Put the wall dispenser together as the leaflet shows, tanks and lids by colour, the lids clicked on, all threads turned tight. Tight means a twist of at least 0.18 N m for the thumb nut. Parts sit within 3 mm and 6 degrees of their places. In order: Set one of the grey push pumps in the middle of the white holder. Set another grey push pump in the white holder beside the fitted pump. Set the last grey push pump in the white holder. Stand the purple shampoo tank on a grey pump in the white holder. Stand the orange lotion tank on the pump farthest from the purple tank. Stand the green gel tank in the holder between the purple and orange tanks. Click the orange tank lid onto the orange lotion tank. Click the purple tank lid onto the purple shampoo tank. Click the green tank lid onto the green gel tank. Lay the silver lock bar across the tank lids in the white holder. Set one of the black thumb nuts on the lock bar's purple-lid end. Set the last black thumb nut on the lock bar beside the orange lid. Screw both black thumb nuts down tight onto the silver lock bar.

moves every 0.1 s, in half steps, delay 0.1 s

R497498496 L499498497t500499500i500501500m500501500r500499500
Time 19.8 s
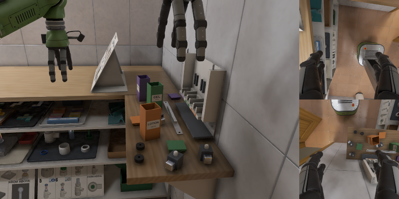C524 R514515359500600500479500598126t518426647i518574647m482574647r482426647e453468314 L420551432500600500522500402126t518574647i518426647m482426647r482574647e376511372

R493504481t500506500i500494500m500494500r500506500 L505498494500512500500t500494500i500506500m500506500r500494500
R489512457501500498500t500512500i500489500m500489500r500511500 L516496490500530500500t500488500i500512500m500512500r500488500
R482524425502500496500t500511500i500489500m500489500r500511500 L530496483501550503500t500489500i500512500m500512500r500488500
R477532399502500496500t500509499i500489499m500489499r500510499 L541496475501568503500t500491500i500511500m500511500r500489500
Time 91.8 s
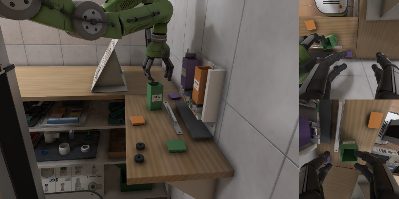C524 R506562457496599510406500465059t518446648i518522647m482522647r482445649e454505396 L503536485511599502488500599072t518575646i518487647m482487647r482570647e430508465

Ri500510500m500510500r500505499
Ri500510500m500510500r500505499
Ri500510500m500510500r500505499
Ri500509499m500509499r500505499
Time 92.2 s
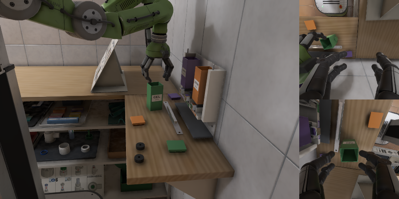C524 R506562457496599510406500465062t518457646i518536647m482536648r482453648e454505396 L503536485511599502488500599072t518575646i518487647m482487647r482570647e430508465

hold
Rm500503499
Ri500501500
R498502498e502514500
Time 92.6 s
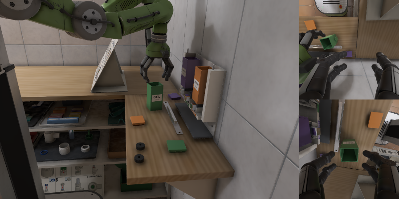C524 R506562457496599510406500465069t518457646i518543646m482542647r482457647e454505396 L503536485511599502488500599072t518575646i518487647m482487647r482570647e430508465

R498518498e500520500
R496534497e498518498
R498534498e498510498
R496528497e498508498
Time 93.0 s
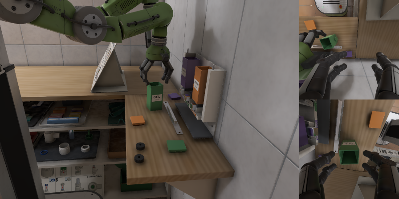C524 R506566457496599510406500465069t518457646i518543647m482543646r482457647e454508396 L503536485511599502488500599072t518575646i518487647m482487647r482570647e430508465

R498514498502500498500
hold
hold
R498498498
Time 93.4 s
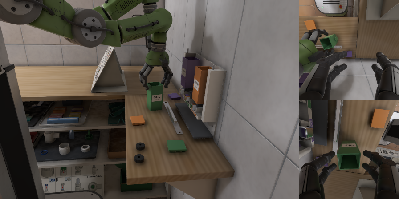C524 R506570457497599510406500465069t518458646i518543647m482543646r482457647e453509396 L503536485511599502488500599072t518575646i518487647m482487647r482570647e430508465

hold
Rt500506500i500494500m500494500r500505500
Rt500511500i500489500m500489500r500511500
Rt500503500i500496500m500495500r500504500
Rt500507499i500489498m500488498r500512498
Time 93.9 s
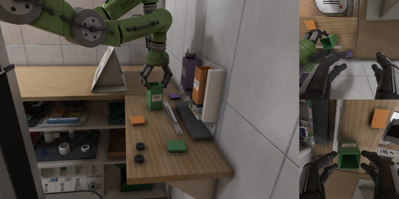C524 R506570457497599510406500465055t518465647i518536647m482535647r482464647e453509396 L503536485511599502488500599072t518575646i518487647m482487647r482570647e430508465

Rt500501500i500497500m500497500r500503500
Rt500504499i500495499m500495499r500505499
Rt500509499i500488498m500488498r500513498
Rt500514497i500480495m500480495r500521495
Rt500514497i500479495m500479495r500521495
hold
Ri500481496m500481496
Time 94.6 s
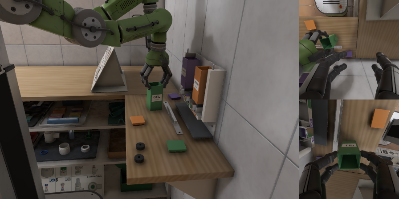C524 R506570457497599510406500465051t518467646i518533646m482533646r482467646e453509396 L503536485511599502488500599072t518575646i518487647m482487647r482570647e430508465

Rt500512497r500519495
Ri500482496m500482496
R498496498
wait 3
R499482496500502500500r500518496
R501462490500506500500
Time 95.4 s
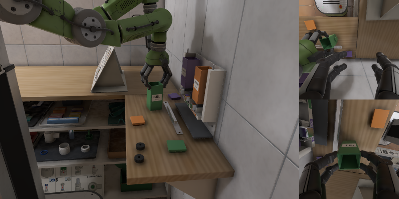C524 R506569457497599510406500465051t518467646i518533646m482533646r482467646e453509396 L503536485511599502488500599072t518575646i518487647m482487647r482570647e430508465

R509446475500522500500
R515440460500540500500
R525436447500554500500t500511498
R530436439498562502500
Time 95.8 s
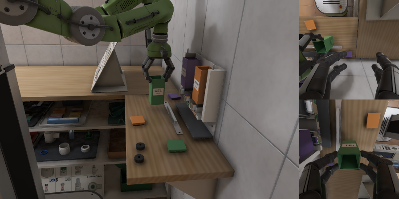C524 R509558451499599511401501485051t518467646i518533646m482533646r482467646e453507392 L503536485511599501488500599072t518575646i518487647m482487647r482570647e430508465

R537438436498566502500
R538440439500568500500
R544442443500568500500
R548444446498570502500
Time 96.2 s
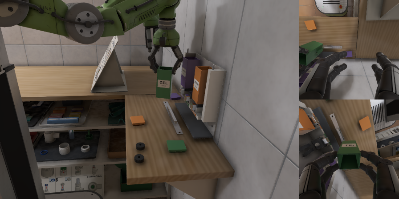C524 R516547440504599511404500527051t518467646i518533646m482533646r482467646e454506388 L503536485511599502488500599072t518575646i518487647m482487647r482570647e430508466

R551446452498572502500
R554448461500574500500
R556450475500574500500
R556448487498574500500
